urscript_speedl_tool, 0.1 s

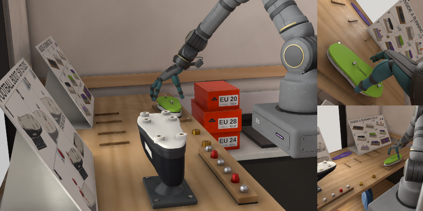R 22 337 1514, 0 100 4, -99 1 -16, 81, tips 13 -11 103, 17 88 105, 3 89 106. Base. Camera 396, -1 23 97, 100 3 0

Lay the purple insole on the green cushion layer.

speedl(in_tool([0.024, 0.148, -0.112, -0.01, -0.37, -0.04]), a=5)
rq_move(2)
set_thumb([0.000, 0.000, 0.000])
set_index([0.000, 0.000, 0.000])
set_middle([0.000, 0.000, 0.000])
set_base([0.000, 0.000, 0.00])
